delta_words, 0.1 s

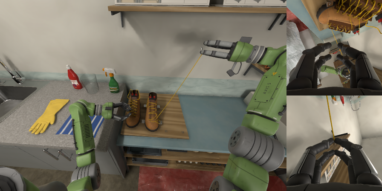R 271 159 485, -81 6 59, -56 -37 -74, 0, tips 18 -8 147, 18 8 147, -18 5 146, -18 -5 146. L -87 504 413, 91 35 21, -5 -41 91, 14, tips 18 15 147, 18 -15 147, -18 -15 146, -18 15 147. Base. Camera 727, 0 67 74, 100 -1 0

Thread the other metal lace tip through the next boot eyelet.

R right 26 up 43 away 5 tipnear 1 cw 5 tipright 2t500514493i500478488m500480489r500520489 L left 20 down 11 near 6 tipaway 7 tipleft 6 close 1t500500499i500500500m500501500r500500500 B500500500
